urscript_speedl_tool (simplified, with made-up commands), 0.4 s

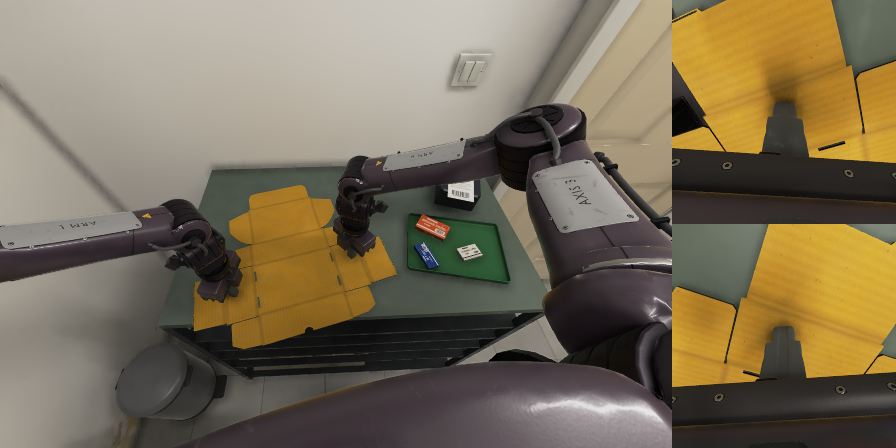R 46 654 400, 0 100 0, 66 0 -75, 0. L -264 654 285, 0 100 1, 15 -1 99, 0. Base. Head -16 52. Camera 669, 0 79 61, 100 0 0

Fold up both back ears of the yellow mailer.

right: speedl(in_tool([0.084, -0.072, -0.044, 0.00, 0.00, 0.00]), a=5)
right: rq_move(255)
left: speedl(in_tool([0.103, 0.102, -0.046, 0.00, 0.00, 0.00]), a=5)
left: rq_move(252)
set_base([0.000, 0.000, 0.000])
set_head([0.00, 0.00])
